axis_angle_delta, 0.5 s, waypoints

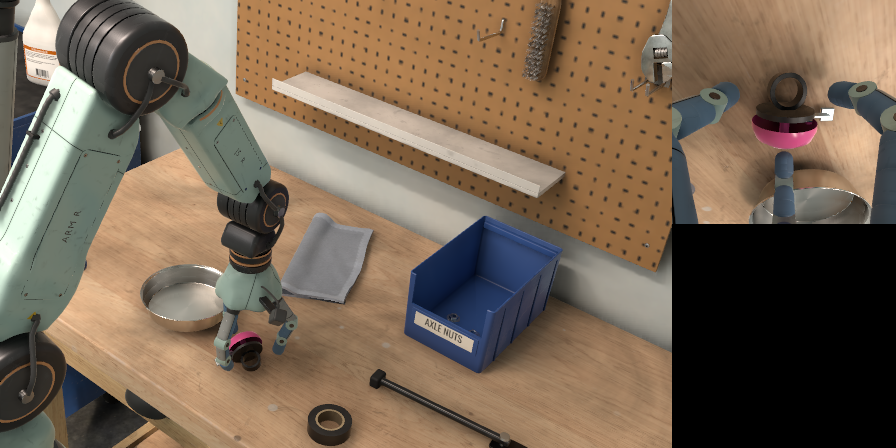R 264 240 913, -1 -1 -100, -99 11 1, 78, tips 0 -47 147, 41 23 147, -41 24 147. Camera 199 -786 1786, 15 83 -53, 99 -13 8

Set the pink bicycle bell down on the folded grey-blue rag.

position: 0.0 0.0 -0.2; rotation: 0.40 -0.85 -0.35 0.1; gripper: 6.9; thumb: 0.0 0.5 0.0; index: -0.4 -0.2 0.0; middle: 0.4 -0.3 0.0
